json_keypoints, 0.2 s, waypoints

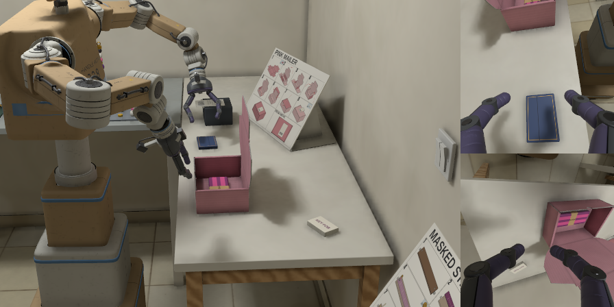R 360 -230 212, 33 38 -86, -11 93 36, 34, tips 0 -26 146, 0 25 147. L 386 394 116, 15 -61 -77, -99 -9 -13, 74, tips 0 46 146, 0 -45 146. Base. Camera 468 -1826 960, 0 91 -41, 100 -1 -1
{"right": {"points": [319.9, -275.1, 315.7, 363.1, -255.2, 202.2, 357.0, -204.9, 221.8], "thumb": [0.0, -25.6, 146.2], "index": [0.0, 25.3, 146.5]}, "left": {"points": [368.3, 467.8, 209.2, 339.8, 390.0, 110.3, 433.2, 398.1, 122.2], "thumb": [0.0, 45.8, 145.8], "index": [0.0, -45.2, 146.4]}, "base": [0.0, 0.0, 0.000]}

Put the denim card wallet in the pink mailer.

{"right": {"points": [319.8, -275.7, 315.6, 362.9, -255.8, 202.1, 356.9, -205.2, 221.9], "thumb": [0.0, -25.4, 146.2]}, "left": {"points": [378.0, 504.0, 205.2, 338.4, 433.7, 104.6, 432.4, 443.2, 105.3], "thumb": [0.0, 46.1, 146.2], "index": [0.0, -46.2, 146.4]}, "base": [-0.1, -0.6, 0.000]}
